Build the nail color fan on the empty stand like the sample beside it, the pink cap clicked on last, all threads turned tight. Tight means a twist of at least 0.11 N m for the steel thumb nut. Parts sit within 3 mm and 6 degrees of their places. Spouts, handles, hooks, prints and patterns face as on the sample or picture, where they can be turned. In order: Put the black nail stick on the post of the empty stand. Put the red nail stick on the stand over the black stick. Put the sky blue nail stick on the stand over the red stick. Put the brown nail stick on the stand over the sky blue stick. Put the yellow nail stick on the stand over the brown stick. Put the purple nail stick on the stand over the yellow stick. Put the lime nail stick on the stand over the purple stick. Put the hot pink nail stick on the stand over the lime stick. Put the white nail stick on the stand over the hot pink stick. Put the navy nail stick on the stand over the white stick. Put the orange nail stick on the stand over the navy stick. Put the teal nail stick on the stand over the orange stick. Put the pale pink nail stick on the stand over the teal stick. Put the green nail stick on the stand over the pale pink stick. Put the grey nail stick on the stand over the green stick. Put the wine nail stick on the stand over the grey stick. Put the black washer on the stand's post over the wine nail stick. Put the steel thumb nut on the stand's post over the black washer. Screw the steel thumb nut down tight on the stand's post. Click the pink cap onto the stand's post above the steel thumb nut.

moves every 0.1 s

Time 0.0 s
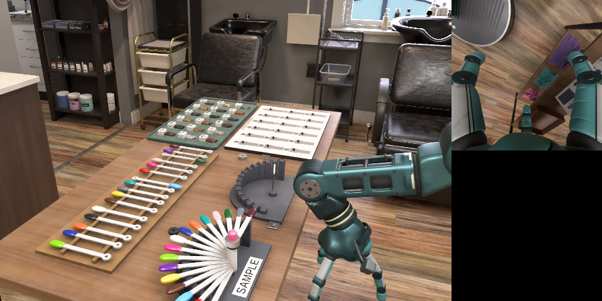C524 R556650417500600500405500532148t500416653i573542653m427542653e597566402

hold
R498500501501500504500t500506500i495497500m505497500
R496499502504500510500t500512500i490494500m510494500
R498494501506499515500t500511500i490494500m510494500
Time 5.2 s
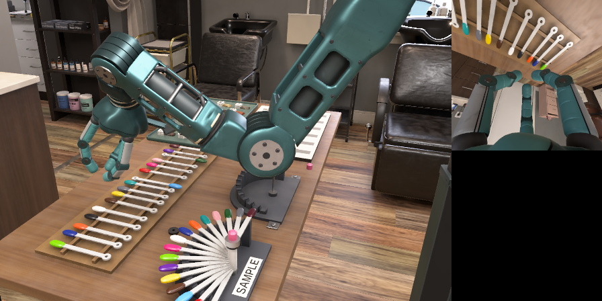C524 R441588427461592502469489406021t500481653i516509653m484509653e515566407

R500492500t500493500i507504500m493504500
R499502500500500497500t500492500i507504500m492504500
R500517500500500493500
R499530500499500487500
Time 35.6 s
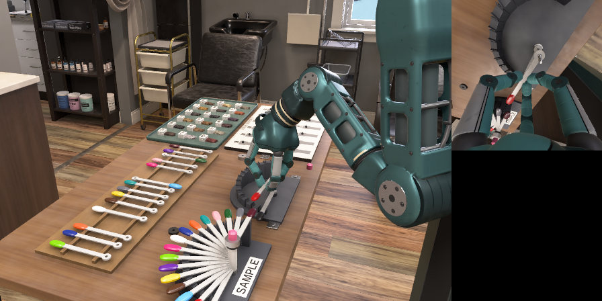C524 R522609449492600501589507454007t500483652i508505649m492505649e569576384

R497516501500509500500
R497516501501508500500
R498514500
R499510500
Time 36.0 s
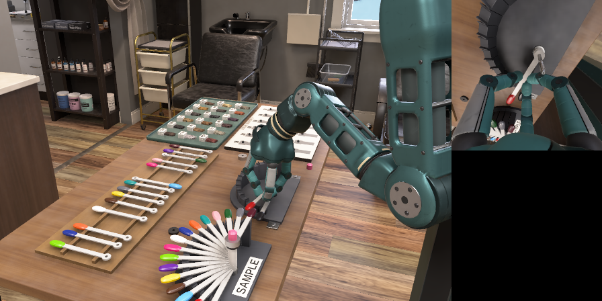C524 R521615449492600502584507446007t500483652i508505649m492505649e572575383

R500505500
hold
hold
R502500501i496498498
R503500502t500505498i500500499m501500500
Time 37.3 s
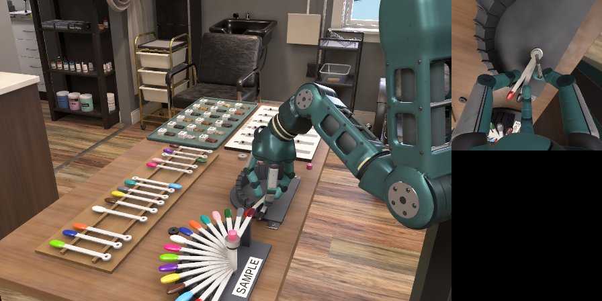C524 R522615450492600502584508447024t500480652i518510653m482511653e571575382

R497472501t500509496i487493494m512493494
R492462503500498500500m509495496
R473471509500492499500t500497501i504502502m496502502
R453488515500485498500t500493504i509505505m492504505
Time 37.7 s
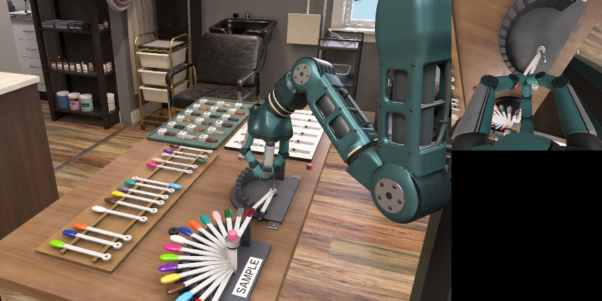C524 R517602451492600502587508451005t500487649i508505648m491505648e567577392

R441502518499482498500t500494503m493504504
R439508519499481498500
R439510519500481498500
R440510518501481499500
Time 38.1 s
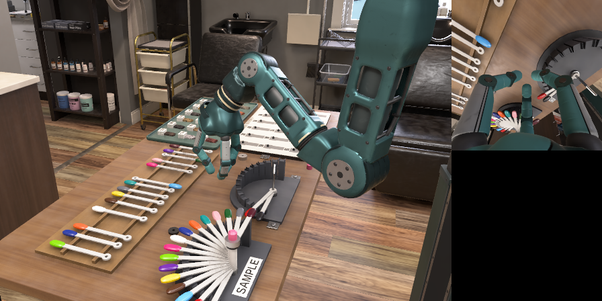C524 R492605459497600500597503476020t500481652i516509653m484509652e552578412

R440510518501481499500
R440510519500481499500
R442510519500482499500
R446510518500483499500
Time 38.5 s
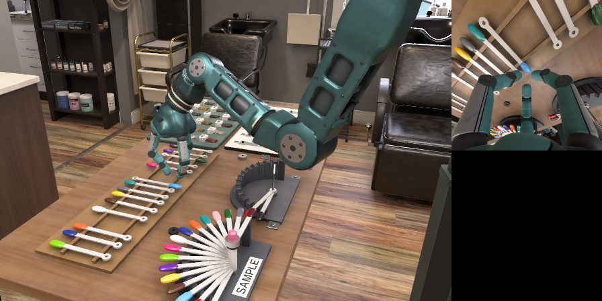C524 R467609466500600500600500503021t500481652i516509653m484509652e533572426

R459510513501487500500
R473510509501491501500
R488510504
R497508502
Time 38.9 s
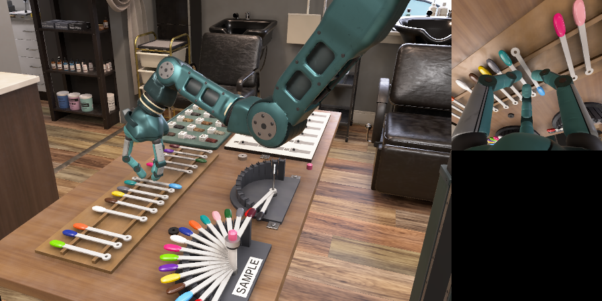C524 R454613470501600500599499517021t500481652i516509653m484509652e523565433

hold
R501502500500500500500
R500501500
hold
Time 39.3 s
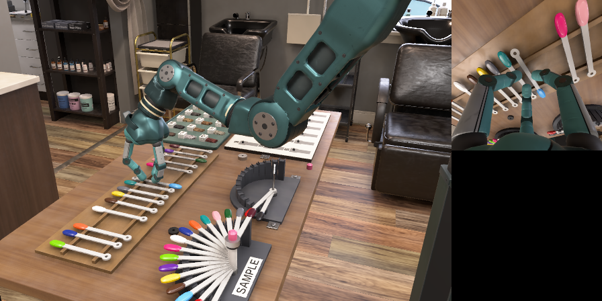C524 R454614470500600500599500517021t500481652i516509653m484509652e523565433

hold
hold
R501505500
R501510500
R500511500500499500500
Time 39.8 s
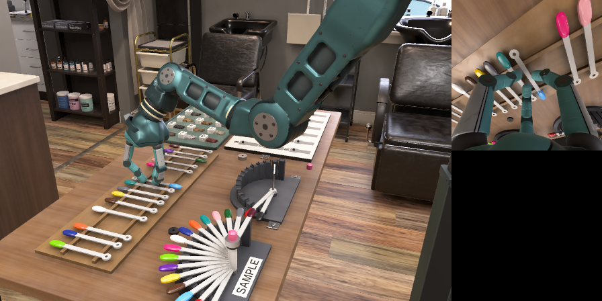C524 R454616470500600500599500517020t500482652i516509653m484509652e523566433

R501511500
R500508500500500500500
R500504500t500498501
R499503500
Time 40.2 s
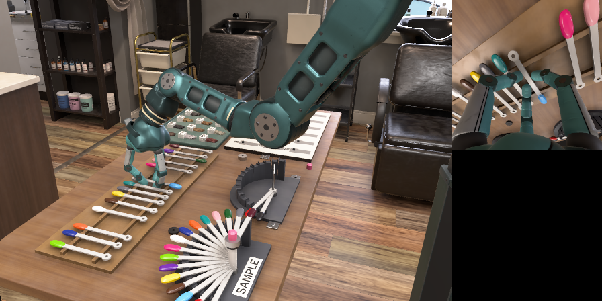C524 R454618470500600500598500517019t500483651i516509652m484509652e524566432

Rt500497502
Rt500496502
hold
Rt500500501i498499500m502499500
Rt500503501i496498500m504498500
hold
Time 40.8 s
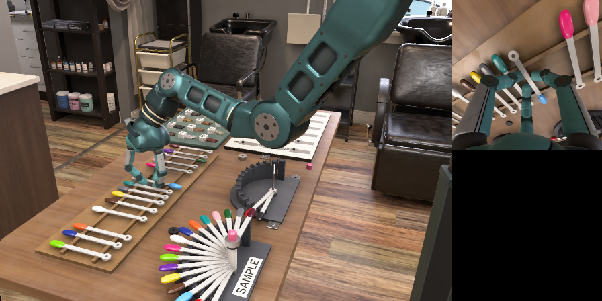C524 R454618470500600500598500517016t500484652i515508652m485509652e523566432

Rt500501499i498499499m501499499
Rt500503498i495497497m504497497
Rt500506497i491495495m508495496
Rt500507497i490494495m509495496
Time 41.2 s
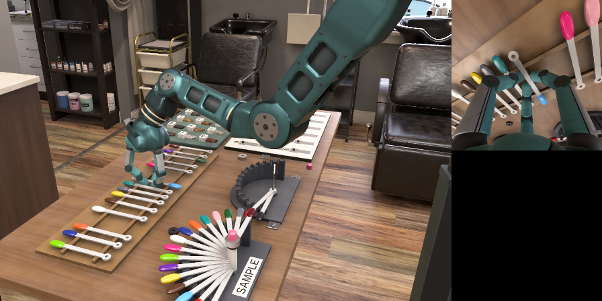C524 R454618470500600501598500517011t500487651i513508652m488507651e523566432

Ri490494495
Rt500505497m507496496
hold
hold
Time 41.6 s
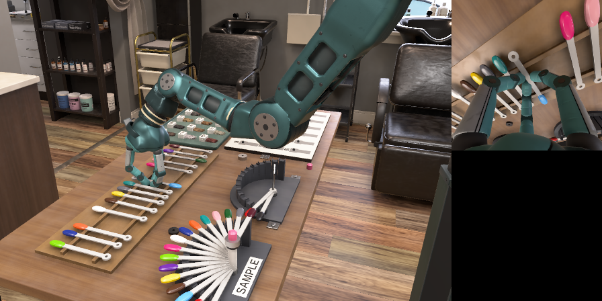C524 R454618470500600501598500517008t500489650i513508651m491505650e523566432

R501495500
R501489501501498499500
R504487511510490499500
R508489521520481498500m505497497
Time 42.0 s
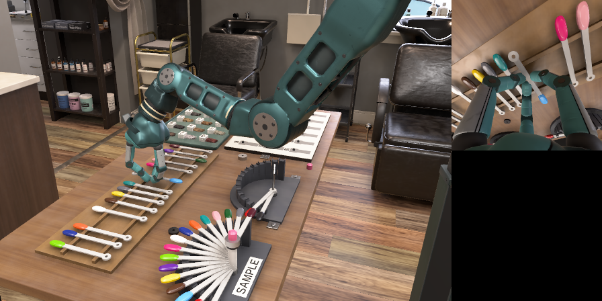C524 R455615472500600506597498523008t500489650i514508652m491505650e523566432

R510490529529471496500
R509488532534465495500
R506484531535462493500
R503481528535460491500
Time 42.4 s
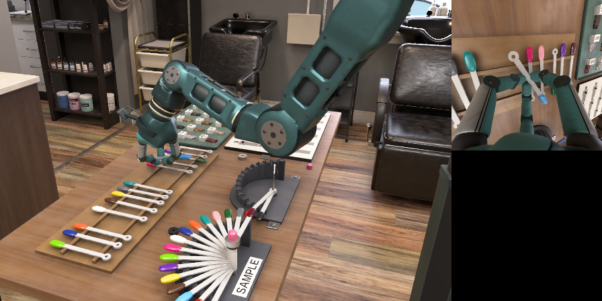C524 R458610486493587549576473559008t500489650i514508652m491505650e527569429

R499478521534459489500
R498476514533459488500
R496475507532458486500
R496477500531457484500
